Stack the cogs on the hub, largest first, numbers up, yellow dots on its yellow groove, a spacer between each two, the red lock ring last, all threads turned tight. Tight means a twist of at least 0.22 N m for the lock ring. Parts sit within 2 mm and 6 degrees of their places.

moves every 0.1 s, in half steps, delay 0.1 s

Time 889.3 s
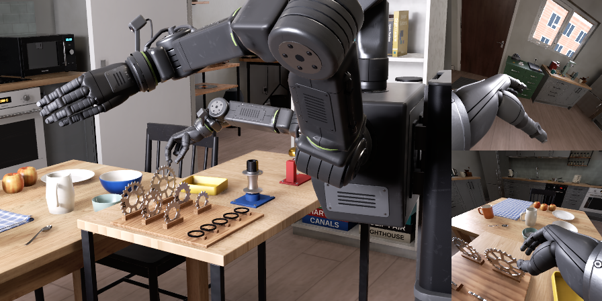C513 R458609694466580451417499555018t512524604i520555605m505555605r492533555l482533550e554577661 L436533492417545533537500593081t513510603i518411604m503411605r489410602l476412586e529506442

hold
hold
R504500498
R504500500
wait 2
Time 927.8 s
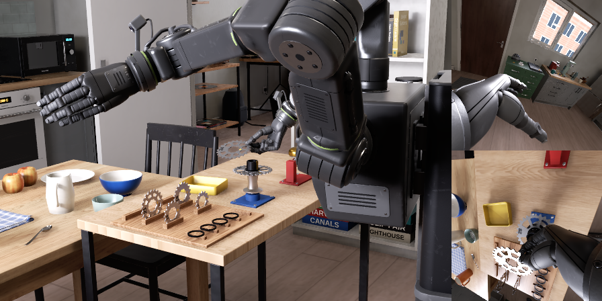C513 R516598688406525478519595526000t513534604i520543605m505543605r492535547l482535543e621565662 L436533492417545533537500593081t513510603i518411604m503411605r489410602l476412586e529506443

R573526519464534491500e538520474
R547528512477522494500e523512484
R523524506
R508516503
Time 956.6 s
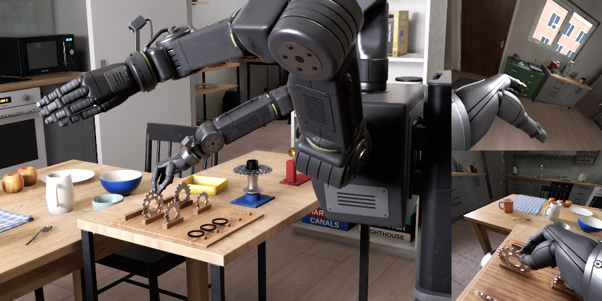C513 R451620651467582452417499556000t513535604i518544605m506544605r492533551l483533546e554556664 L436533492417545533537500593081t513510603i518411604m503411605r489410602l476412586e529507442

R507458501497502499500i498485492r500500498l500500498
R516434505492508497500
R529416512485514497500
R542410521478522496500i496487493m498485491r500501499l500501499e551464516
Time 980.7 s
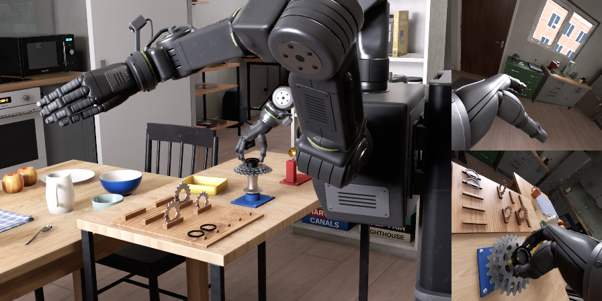C513 R516609690500600509401500489038t512514605i520564605m505565605r491536547l481535543e609559667 L436533492417544533537500593081t513510603i518411604m503411605r489410602l476412586e529507443

R501502502486500498500l501500501
R502502499488500499500t500506499r500500501
R502504499r500500501l501500501
R501506497500500500500t500507499
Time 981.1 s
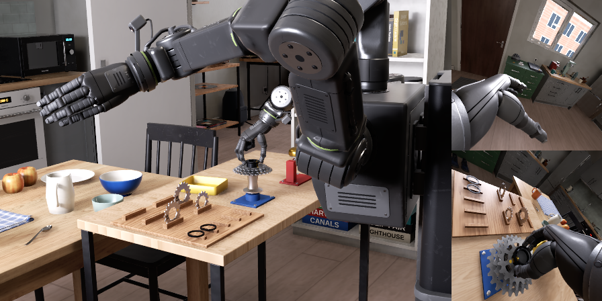C513 R516610690500600501401500489038t512514605i520564605m505565605r491536548l482535544e608558667 L436533492417545533537500593081t513510603i518411604m503411605r489410602l476412586e529507443

R501508497t500509499
R501508497t500508499
R502506499t500502500i500499500m500499500
Rt500499500i500501500m500501500
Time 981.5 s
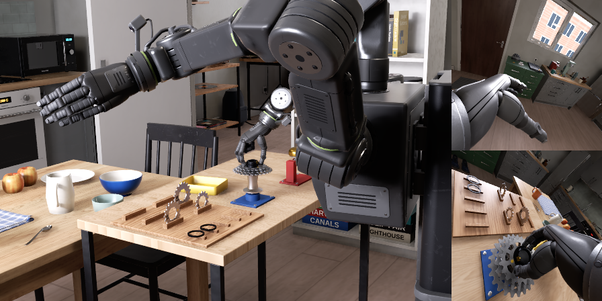C513 R516611690500600501401501489038t512514605i520564605m505565605r491536549l482535544e607558668 L436533492417544533537500593081t513510603i518411604m503411605r489410602l476412586e529507443

R502500499t500498500i500502500m500501500
Rt500498500i500502500m500502500
Rt500497500i500503500m500503500
Rt500496500i500505500m500505500
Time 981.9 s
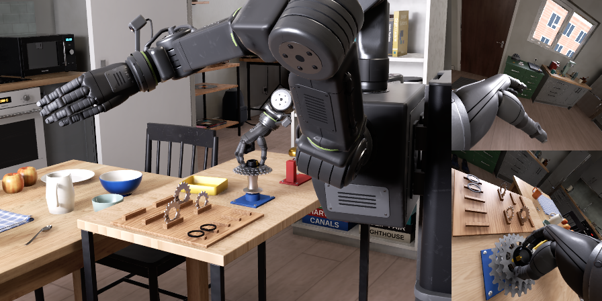C513 R516612690500600501401501489041t512512605i520566605m505566605r491536549l482535544e607558668 L436533492417544533537500593081t513510603i518411604m503411605r489410602l476412586e529507443

Ri500505500m500505500
Ri500503500m500504500
Rm500503500
R501498497
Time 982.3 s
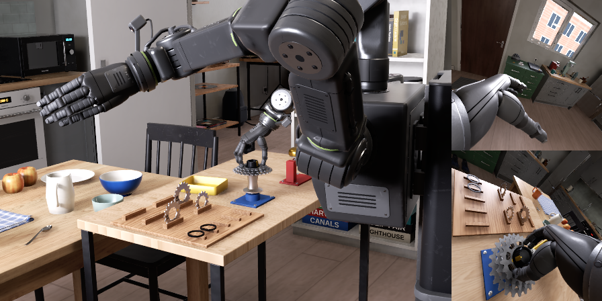C513 R516612690500600501401500489051t512508605i520571606m505572605r491536549l482535544e607558668 L436533492417545533537500593081t513510603i518411604m503411605r489410602l476412586e529507443

R501494497i500499500
R501488497
R502474499m500498500r500500502l500500501
R502462499r500498503
R501454497r500499502l501498503
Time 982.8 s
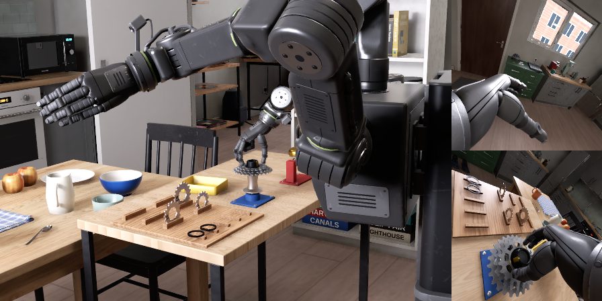C513 R516609690500600501401500489050t512508605i520570606m505572605r491535550l482535545e608558667 L436533492417545533537500593081t513510603i518411604m503411605r489410602l476412586e529507443

R501456497r500500502l501498503
R501470497r500500502
hold
Rr500500502l500500502
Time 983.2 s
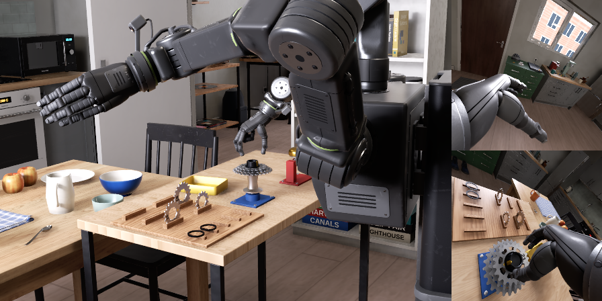C513 R516603690500600501401500489050t512508605i520570606m505571605r492534553l482533548e608558667 L436533492417544533537500593081t513510603i518411604m503411605r489410602l476412586e529507443

hold
Rr500500502
Rl500500501
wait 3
R485496497492508502500t500505500i500495500m500494500
R466492495482518505500t500511500i500489500m500489500
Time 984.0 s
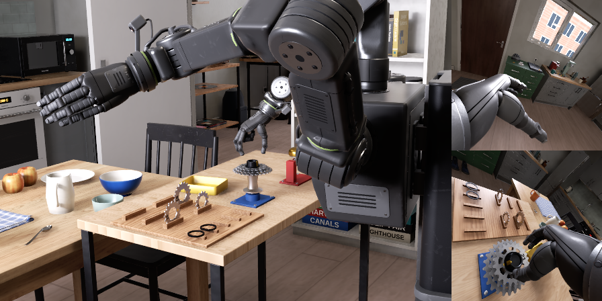C513 R516603690500600501401500489050t512508605i520570606m505571605r492534555l482532550e608558667 L436533492417545533537500593081t513510603i518411604m503411605r489410602l476412586e529507443

R436488494468530508500t500511500i500488500m500488500
R416486494456540511500t500511500i500494500e434474511
R402488492451546514500t500504500i500494500m500495500
R399494491449550515500t500504500m500496500
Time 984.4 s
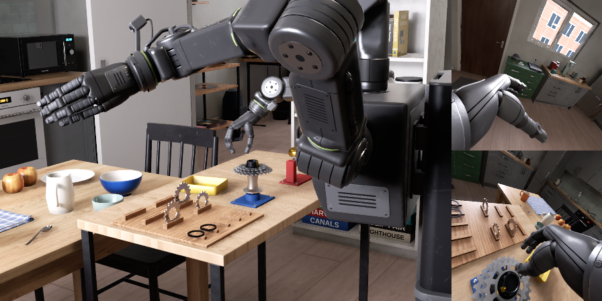C513 R502601688493597478401495511024t512521605i520558606m505558605r492534555l482532550e598554670 L436533492417545533537500593081t513510603i518411604m503411605r489410602l476412586e529506443

R399510491447550516500t501503499i500496499m500497499
R398524489446550514500t501509497i499495498m500495498r500500498l500501499
R401536490449548515500t500501500i500500499m501500500r500499500l501500500
R408544487455546512500i500502501
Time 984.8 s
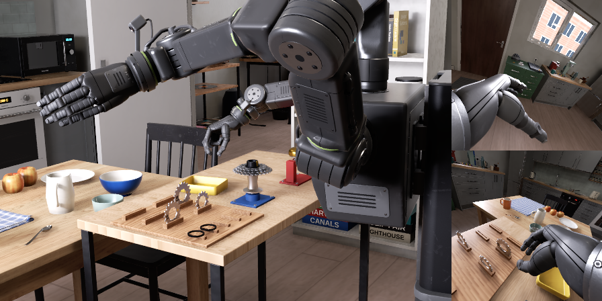C513 R484604686475585454409496541014t513527603i519553604m505553604r492534554l482533549e584554671 L436533492417544533537500593081t513510603i518411604m503411605r489410602l476412586e529506443

R426556484467534510500m500502501r500500501l500500501
R448566477479522506500
R471562479
R484550481496506502500
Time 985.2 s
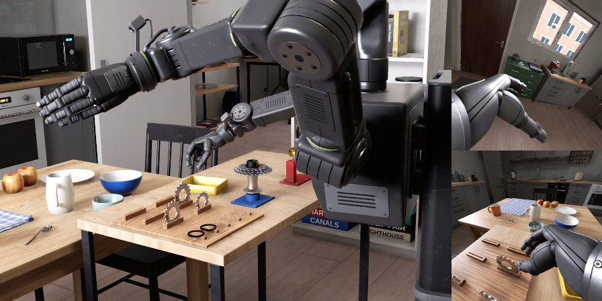C513 R473614683464576445416500555019t512523605i520556606m505555605r492534555l482533550e575559670 L436533492417545533537500593081t513510603i518411604m503411605r489410602l476412586e529506442

R495528489
hold
hold
hold
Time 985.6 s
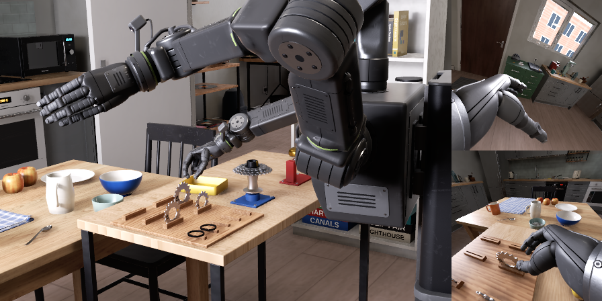C513 R472618682463576446417500556019t512523605i520556606m505555605r492534555l482533550e574561670 L436533492417545533537500593081t513510603i518411604m503411605r489410602l476412586e529506442

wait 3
R496506493
R492514488
R489522483
R488524481501500502500
R491522482
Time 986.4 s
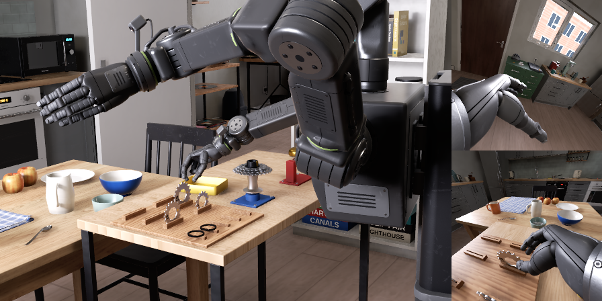C513 R470620680463576446417500556019t512523605i520556606m505555605r492534555l482533550e573563669 L436533492417545533537500593081t513510603i518411604m503411605r489410602l476412586e529506442

R493516486
R495508491
hold
hold
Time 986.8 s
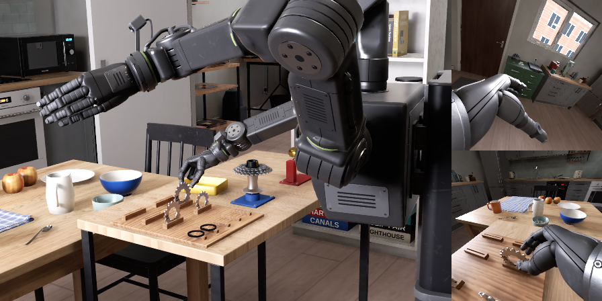C513 R469623678463575446417499556019t512523605i520556606m505555605r492534555l482533550e571564669 L436533492417545533537500593081t513510603i518411604m503411605r489410602l476412586e529506442

hold
Rt500506500i500494500m500495500
hold
Rt500506500i500493500m500495500
Rt500505500i500493500m500495500
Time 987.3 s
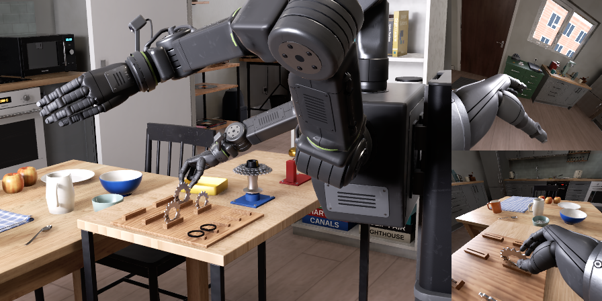C513 R469623678463575446417499556010t512528605i520551606m505551605r492534555l482533550e571564669 L436533492417545533537500593081t513510603i518411604m503411605r489410602l476412586e529506442

Rt500505500i500493500m500495500
Rt500505500i500493499m500495500
Rt500505500m500495500
Rt501507497i499495498m500498498
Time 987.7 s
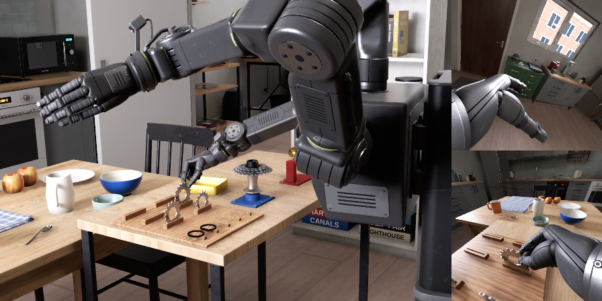C513 R469623678463575446417499556000t513532605i520544606m505545605r492534555l482533550e571564669 L436533492417545533537500593081t513510603i518411604m503411605r489410602l476412586e529506442

Rt502519491i497490496m500493495r500500498l501500498
Rt504529484i495485493m499489492
Rt504530483i495483492m499487493r500500497
Rl501500498
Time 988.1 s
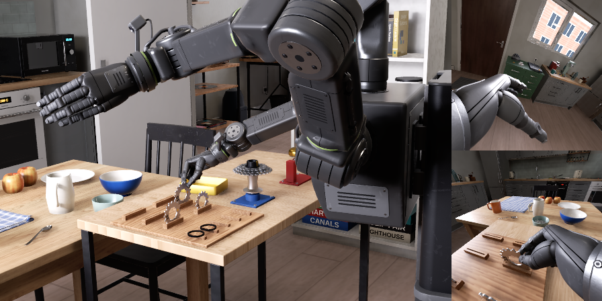C513 R469623678463575446417499556000t513535604i521543606m506544604r492534554l482533549e571564669 L436533492417545533537500593081t513510603i518411604m503411605r489410602l476412586e529506442

Rr500500498
Rr500500498l500500498
Rr500500498l500500498
hold
R502496499i495483491r500500498l500500498
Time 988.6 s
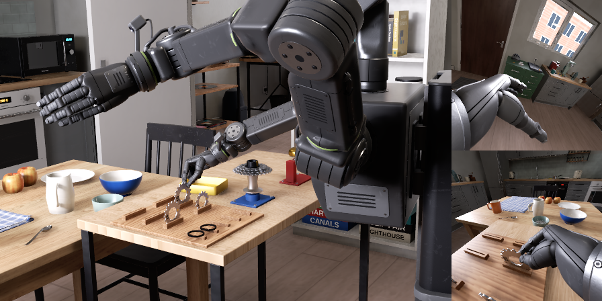C513 R469623678463575446417499556000t512535604i520543606m503544604r492534551l482533546e571564669 L436533492417545533537500593081t513510603i518411604m503411605r489410602l476412586e529506442

R504490498
R504474500499500498500
R507450501497502499500r500501498l500501499
R512424501493506499500
R519404502487512497500
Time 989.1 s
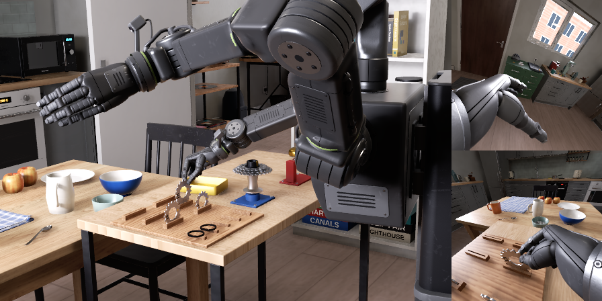C513 R469618678463575446418500557000t512535604i521542605m503544604r492534548l482534544e573560670 L436533492417545533537500593081t513510603i518411604m503411605r489410602l476412586e529506442

R527402504480520497500
R538420508472528494500
R548444511464534491500r500501499l500501499
R556464512459540490500e562492502
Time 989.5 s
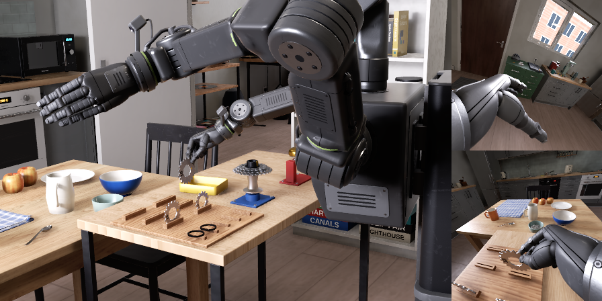C513 R473604679458570443424507565000t512535604i521542605m503544604r492535548l482534544e579553670 L436533492417544533537500593081t513510603i518411604m503411605r489410602l476412586e529506442

R559474515454544490500e568510501
R561480514454546490500
R564480515454548490500
R563480513454546490500
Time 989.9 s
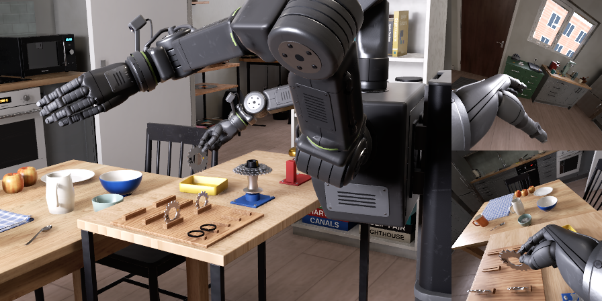C513 R483598682445556438446533578000t512535604i521542605m503544604r492535547l482535543e593553670 L436533492417544533537500593081t513510603i518411604m503411605r489410602l476412586e529506442

R563480513452546491500
R562480511452546491500
R562482511452548489500
R562486511453546488500
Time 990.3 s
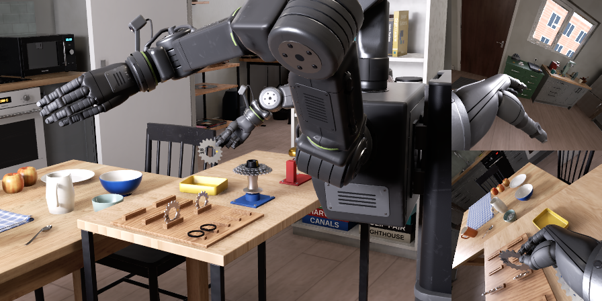C513 R494595684430543442471557577000t512535604i521542605m503544604r492535547l482535543e604556668 L436533492417545533537500593081t513510603i518411604m503411605r489410602l476412586e529506442

R562496511453546488500
R561506509454546490500t506530483i494483491m501487492r499501500
R561514509454546490500
R561518509454546490500
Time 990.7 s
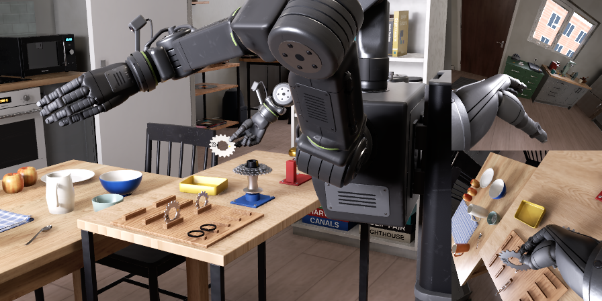C513 R504594687418533453495578563000t512535604i520542605m504544604r492536547l482535543e613560666 L436533492417545533537500593081t513510603i518411604m503411605r489410602l476412586e529506443

R561518509454546490500
R561518509454546490500
R561518509454546490500
R561518509453546488500
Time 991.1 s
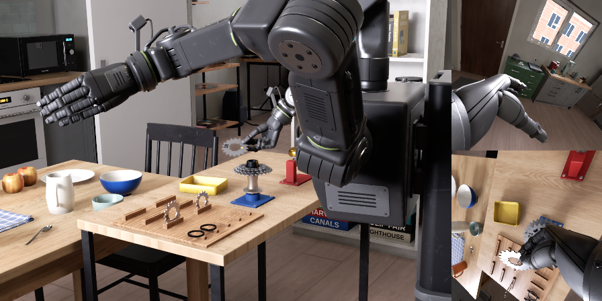C513 R514597689409527470515591538000t512535604i520542605m504544604r491536547l482535543e621564662 L436533492417545533537500593081t513510603i518411604m503411605r489410602l476412586e529506443

R556520507456544489500
R548526507462538492500
R536528504472528494500
R521528501
